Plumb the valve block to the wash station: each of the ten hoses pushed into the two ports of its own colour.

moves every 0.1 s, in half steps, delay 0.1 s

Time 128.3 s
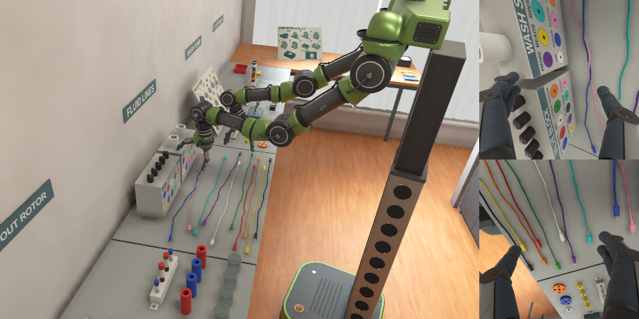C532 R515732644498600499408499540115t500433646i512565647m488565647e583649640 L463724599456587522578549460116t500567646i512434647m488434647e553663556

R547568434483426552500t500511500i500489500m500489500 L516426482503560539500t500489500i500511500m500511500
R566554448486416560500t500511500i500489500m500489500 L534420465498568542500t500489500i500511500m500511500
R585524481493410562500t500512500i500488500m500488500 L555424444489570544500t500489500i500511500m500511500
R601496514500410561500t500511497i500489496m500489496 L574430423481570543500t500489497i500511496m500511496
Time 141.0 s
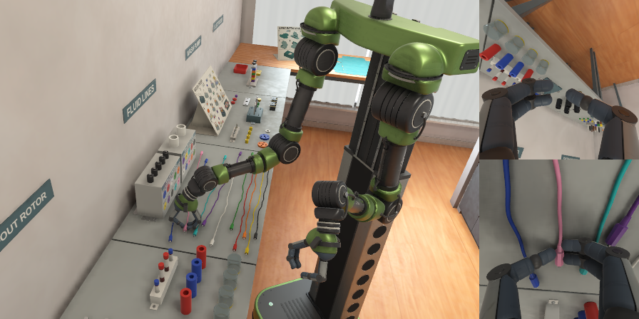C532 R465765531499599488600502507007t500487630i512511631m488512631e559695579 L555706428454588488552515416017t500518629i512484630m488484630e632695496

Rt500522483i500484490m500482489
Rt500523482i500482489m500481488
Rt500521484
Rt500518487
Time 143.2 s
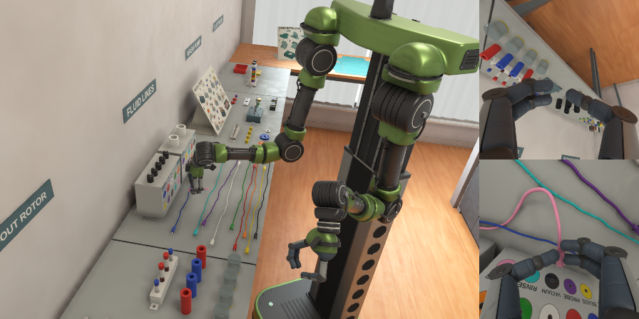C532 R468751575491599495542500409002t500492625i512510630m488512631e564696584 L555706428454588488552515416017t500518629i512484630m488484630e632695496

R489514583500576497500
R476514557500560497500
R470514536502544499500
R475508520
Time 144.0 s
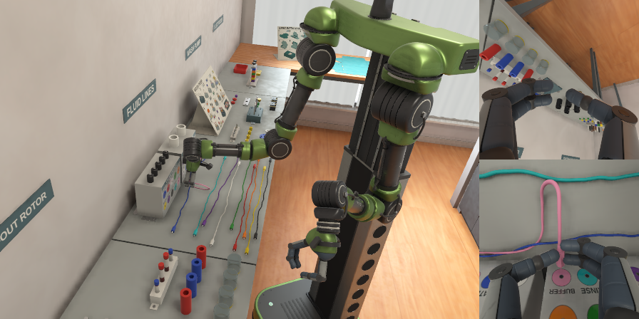C532 R463754592491600501489500401002t500492625i512510630m488512631e553694585 L555706429454588488552515416017t500518629i512484630m488484630e632695496

hold
hold
R488500502
R476500501
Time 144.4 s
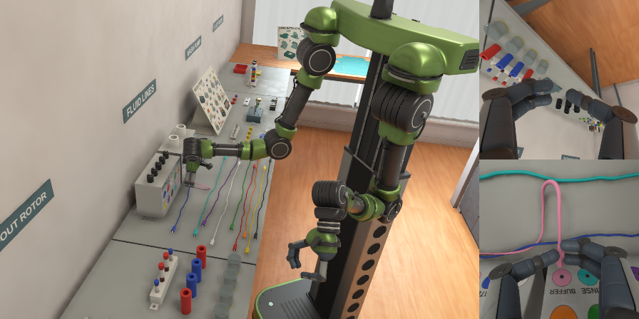C532 R464754592491600501489500401001t500492625i512510630m488512631e552694585 L555706429454588488552515416017t500518629i512484630m488484630e632695496

R468500502
R468498505
R473498504
R474498506500500500500
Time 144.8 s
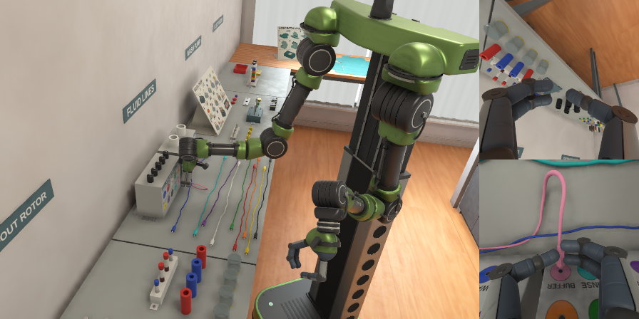C532 R459755592491600501489500401001t500492625i512510630m488512631e548692584 L555706429454588488552515416017t500518629i512484630m488484630e632695496

R474498506500502497500
R469496506499502496500
R464496506499502496500
R459496507499502496500
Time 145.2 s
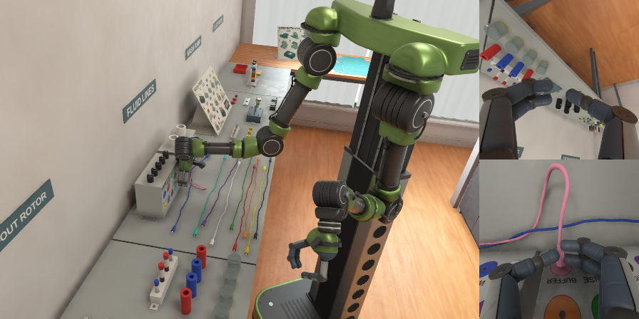C532 R456755593493600501488500401001t500492625i512510630m488512631e543691584 L556706428454588488552515416017t500518629i512484630m488484630e632695496

R461496506
hold
R481498502500500503500
R493498501499498506500
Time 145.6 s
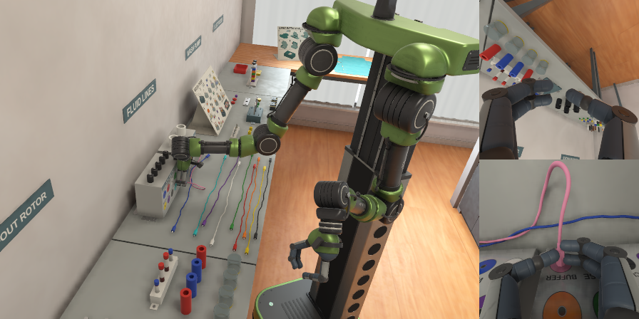C532 R455755593495600501487500401001t500492625i512510630m488512631e539689584 L556706428454588488552516416017t500518629i512484630m488484630e632695496

R500498500501498507500
R507498499
R507498499500498503500
hold
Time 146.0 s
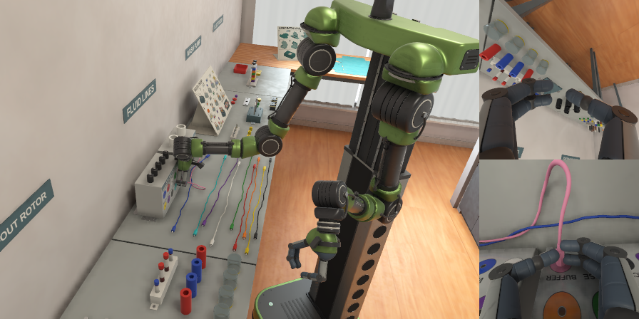C532 R455755593492600501488500401001t500492625i512510630m488511631e542690584 L555706429454588488552515416017t500518629i512484630m488484630e632695496

hold
hold
hold
hold
Rt500516488i500485490m500482489
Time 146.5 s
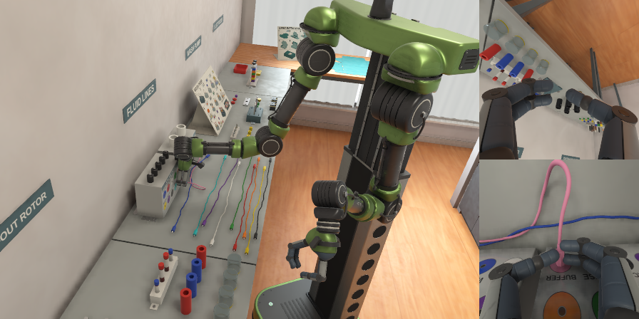C532 R455755593492600501489500401001t500492626i512510630m488511631e543691584 L555706429454588488552515416017t500518629i512484630m488484630e632695496

Rt500507495i500493495m500491494
Rt500495502i500503499m500501498
Rt500491504i500507501m500505500
Rt500490504i500508501m500506500
Rt500491503i500506501
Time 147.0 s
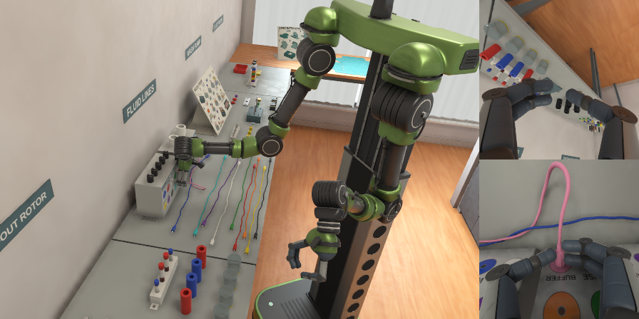C532 R456754593492600501489500401010t500486628i512513630m488514630e543691584 L555706429454588488552515416017t500518629i512484630m488484630e632695496

Rt500497501i500502500m500502500
Rt500501500
R504490499t500502500m500499500
R509476498501498502500
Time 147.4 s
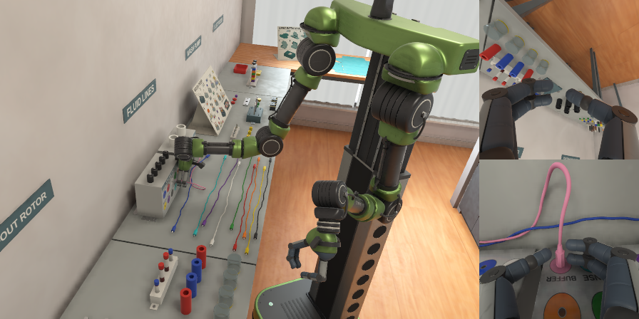C532 R456755593492600501489500401019t500481630i512517630m488517631e544691584 L555706429454588488552515416017t500518629i512484630m488484630e632695496

R519464495501490502500
R534460488501478502500
R542466466500460500500
R545478434498444501500
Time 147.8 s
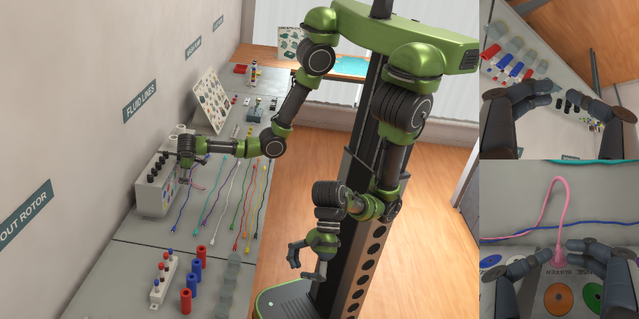C532 R458750592491600501495500400017t500482630i512517630m488516631e547692584 L555706429454588488552515416017t500518629i512484630m488484630e632695496

R538488400500430503500
R531494375500422503500
R527500361500418503500
R527502354500418503500
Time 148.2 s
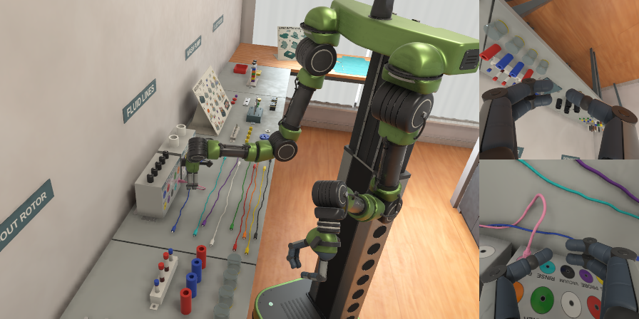C532 R464748576491600498532501405017t500482630i512517630m488516631e557695583 L555706429454588488552515416017t500518629i512484630m488484630e632695496

R529506354500418503500
R532508357498416504500
R534510360497416502500
R538514365497416502500
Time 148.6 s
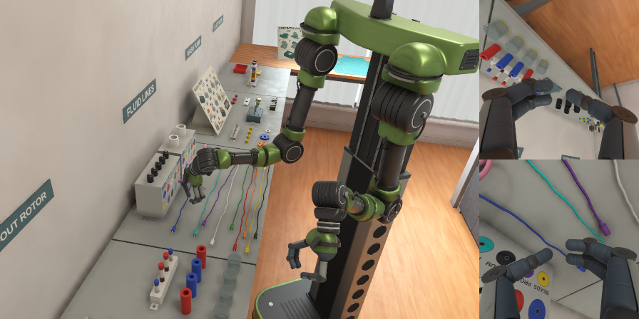C532 R468749553492599494570502429017t500482630i512517630m488516631e563696582 L555706428454588488552515416017t500518629i512484630m488484630e632695496

R538516370497420502500
R535520380497424502500
R532520398497434500500
R526518420497448500500
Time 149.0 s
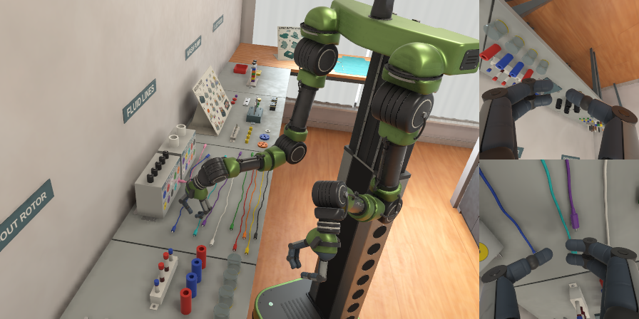C532 R474752533494599490594502465017t500482630i512517630m488516631e565696581 L555706428454588488552515416017t500518629i512484630m488484630e632695496

R519512447497466500500
hold
R506502488498492501500
R502500496498496501500
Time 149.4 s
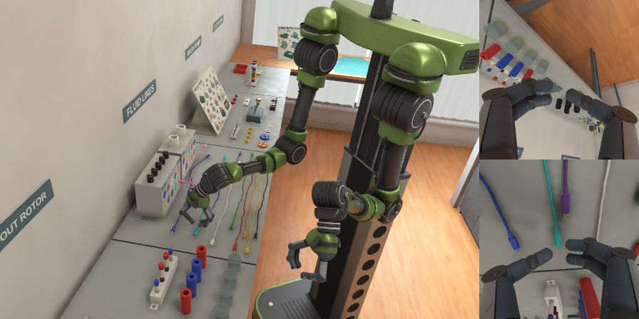C532 R476754525497599489598501483017t500482630i512517630m488516631e565696580 L555706428454588488552515416017t500518629i512484630m488484630e632695496

hold
R501498502
hold
R501504504
R501514507
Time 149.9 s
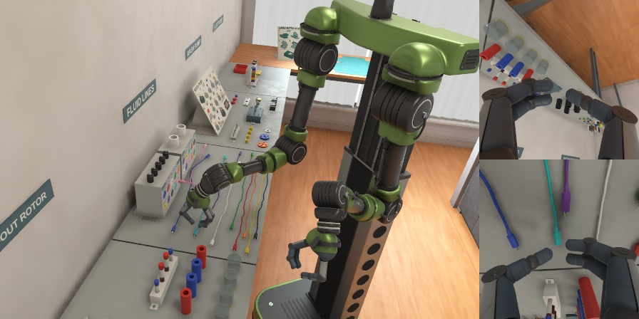C532 R476754524496599488599502484017t500482630i512517630m488516631e565696580 L555706428454588488552515416017t500518629i512484630m488484630e632695496

R500530510500502500500
R499548511
R499556511
R499552508
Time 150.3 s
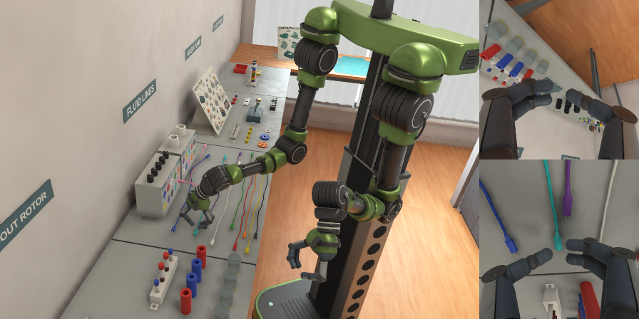C532 R476757525496599488599502484017t500482630i512517630m488516631e565696580 L555706428454588488552515416017t500518629i512484630m488484630e632695496

R502538506t500505500i500495500m500495500
R502522503
Rt500505500i500495500m500495500
Ri500495500m500495500
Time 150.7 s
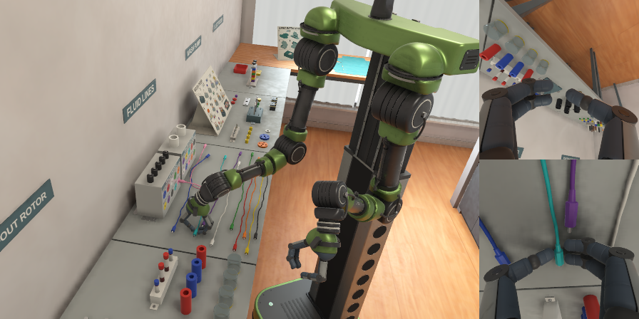C532 R476765526496599488599502483011t500486630i512514630m488513631e565696580 L555706428454588488552515416017t500518629i512484630m488484630e632695496

Rt500499500i500495500m500500499
Ri500495500m500500499
R501502502t500505497i500497498m500496498
Rt500515490i500491494m500488494
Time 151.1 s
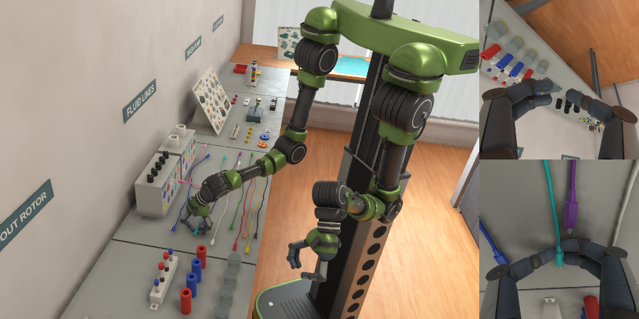C532 R476765526496599488599502483008t500486630i512510631m488513631e565696580 L555706428454588488552515416017t500518629i512484630m488484630e632695496

Rt500522483i500485490m500482490
Rt500523481i500483488m500481488
R501490504500504500500t500520484
R499474511500508500500t500518486
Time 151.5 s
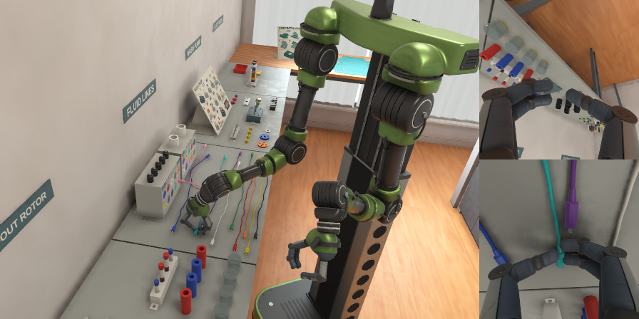C532 R476765526496599488599502483002t500491625i512509630m488511630e565696580 L555706428454588488552515416017t500518629i512484630m488484630e632695496

R494454528500522500500
R487438554500542500500
R481436579502562499500
R479444599502576499500
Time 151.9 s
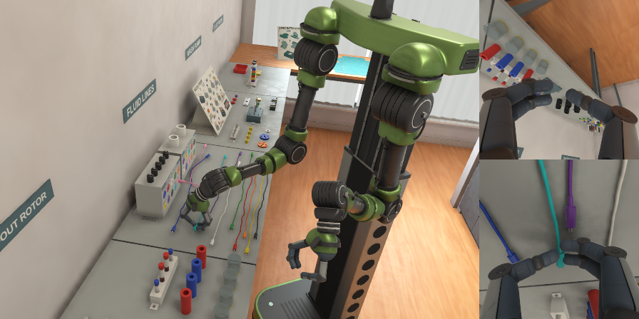C532 R475760530495599489596502474001t500492625i512509630m488512631e565696580 L555706428454588488552515416017t500518629i512484630m488484630e632695496

R478460610502586499500
R478472617502590499500
R481482620500592497500
R484488625500590497500
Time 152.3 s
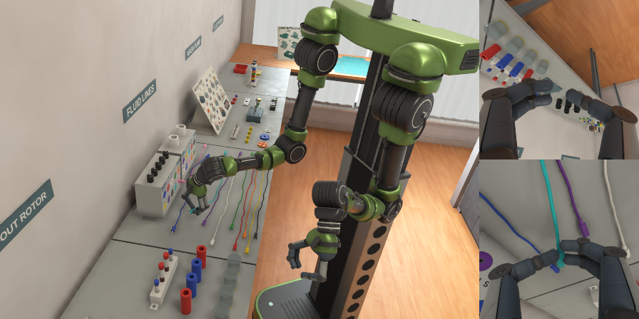C532 R471752546492599492576501436001t500492625i512509630m488512631e565696581 L555706428454588488552515416017t500518629i512484630m488484630e632695496

R487494625502590496500
R490500626503590498500
R488506617503588498500
R481512602502584499500
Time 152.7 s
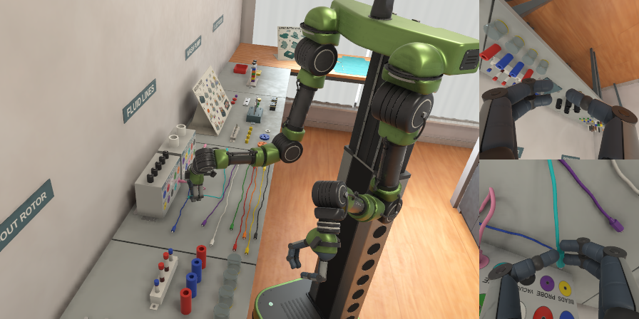C532 R469751565491599496537500407001t500492625i512509630m488512631e561695582 L555706428454588488552515416017t500518629i512484630m488484630e632695496

R471514579502572499500
R464516554502554499500
R466512532502534499500
R477506516
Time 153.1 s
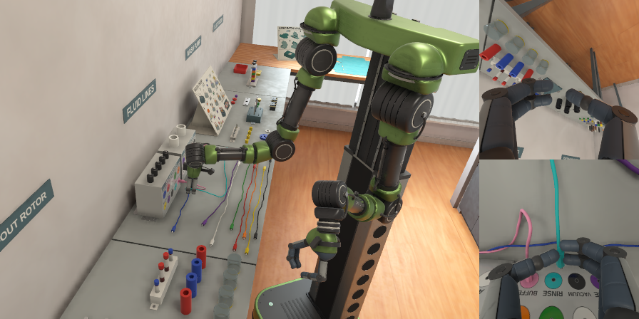C532 R465754579490600500497500400001t500492625i512509630m488512631e553694582 L555706429454588488552515416017t500518629i512484630m488484630e632695496

hold
hold
hold
hold
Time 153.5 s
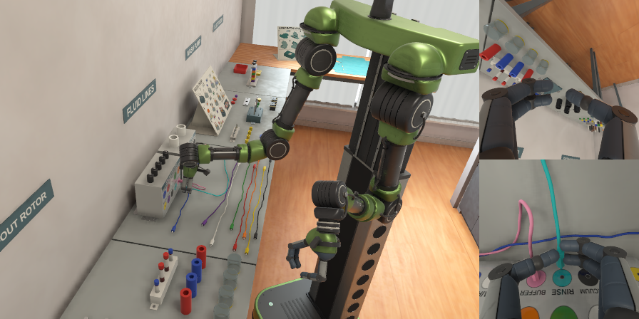C532 R462755581491600501489500401001t500492625i512509630m488512631e549693582 L555706429454588488552515416017t500518629i512484630m488484630e632695496

hold
hold
R490500500
R479498499
R471498502
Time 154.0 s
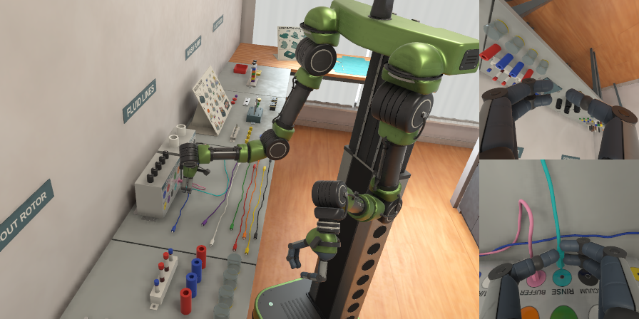C532 R461755581491600501489500401001t500492625i512509630m488512631e549692582 L555706429454588488552515416017t500518629i512484630m488484630e632695496

R470498504
R473500504
R474498506499502498500
R474498506
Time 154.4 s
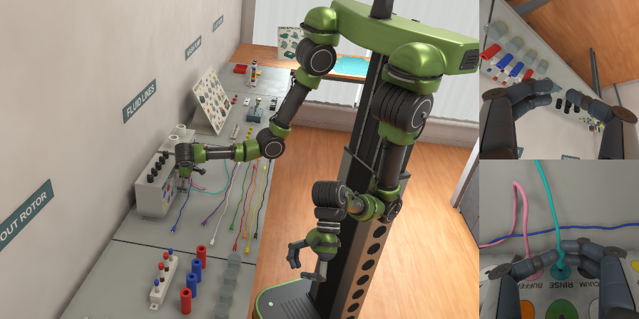C532 R457755581491600501489500401001t500492625i512509630m488512631e544691581 L555706429454588488552515416017t500518629i512484630m488484630e632695496

R469496506499502496500
R464496506499502496500
R459496507499502496500
R464496506
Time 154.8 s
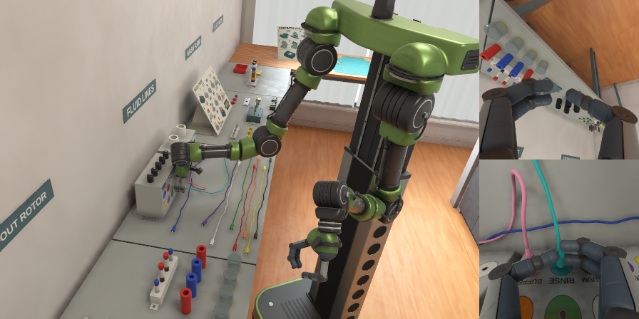C532 R454755582494600501488500401001t500492625i512509630m488512631e539689580 L556706428454588488552515416017t500518629i512484630m488484630e632695496

R470496504
R481496502501500504500
R493498501501500507500
R500498500501498507500
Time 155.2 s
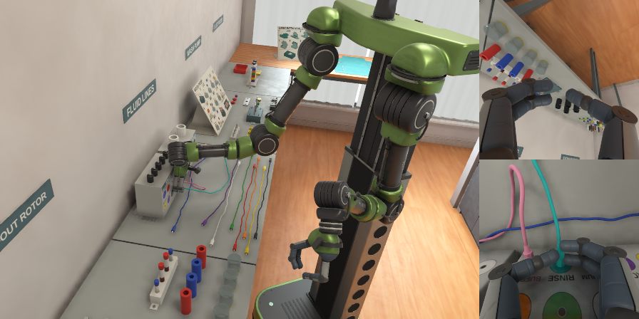C532 R453755582495600501488500401001t500492625i512509630m488511630e537688580 L556706428454588488552516416017t500518629i512484630m488484630e632695496

R507498499499498506500
hold
hold
hold
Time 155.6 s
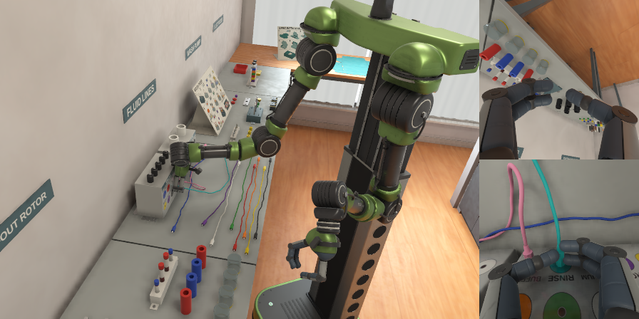C532 R453755582492600501488500401001t500492625i512509629m488511630e540689581 L555706429454588488552515416017t500518629i512484630m488484630e631695496

hold
hold
hold
Rt500516488i500486491m500483489
Rt500507496i500494496m500491494
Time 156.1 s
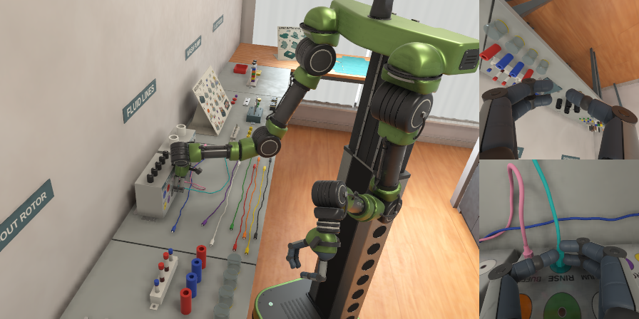C532 R453755582492600501488500401001t500491625i512509629m488511631e540689581 L555706429454588488552515416017t500518629i512484630m488484630e632695496

Rt500495502i500504500m500501499
Rt500491504i500508501m500505500
Rt500490504i500508501m500506500
Rt500491503m500505500
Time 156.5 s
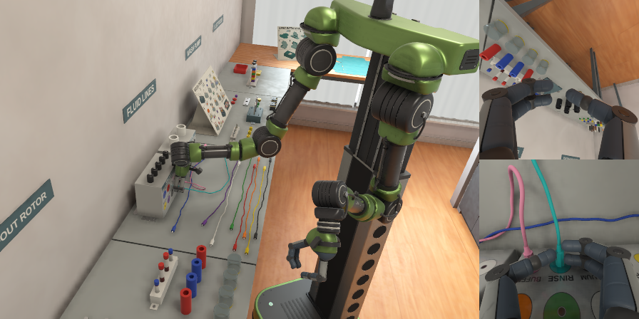C532 R454754582492600501488500401011t500486628i512514630m488514630e541689581 L555706429454588488552515416017t500518629i512484630m488484630e632695496

Rt500497501i500502500m500502500
Rt500501500
R504490499500498500500t500502500m500499500
R512472498
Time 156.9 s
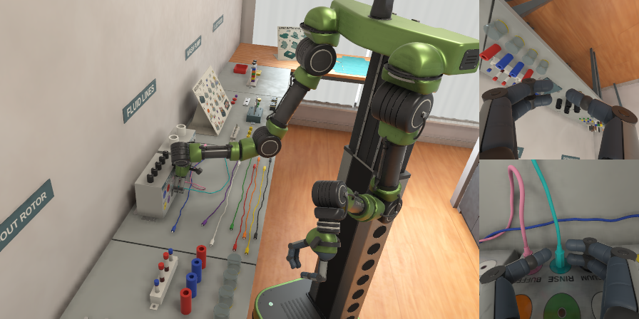C532 R454755582492600501488500401018t500482630i512517630m488517631e541689581 L555706429454588488552515416017t500518629i512484630m488484630e632695496

R525462493500488500500
R544460488501474502500
R571470467501456502500
R595478440500440503500
